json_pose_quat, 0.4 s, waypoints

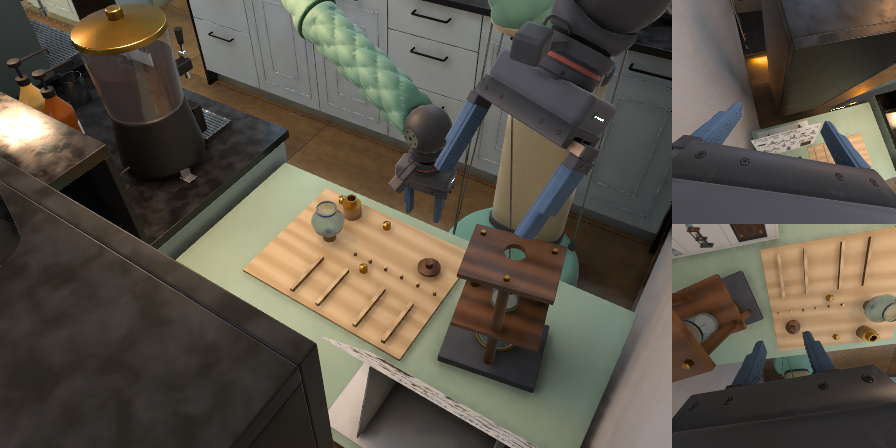R 774 34 305, 0 0 -100, 11 -99 0, 52. L 1131 296 773, 56 -20 -81, -40 -91 -6, 110. Camera 1534 449 1164, -53 -46 -72, -60 80 -7
{"right": {"position": [0.774, 0.034, 0.305], "rotation": [0.002, -0.999, -0.053, 0.000], "gripper": 0.052}, "left": {"position": [1.131, 0.296, 0.773], "rotation": [0.038, 0.928, -0.204, 0.308], "gripper": 0.110}}

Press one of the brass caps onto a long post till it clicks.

{"right": {"position": [0.775, -0.043, 0.239], "rotation": [0.000, -0.999, -0.036, 0.000], "gripper": 0.043}}
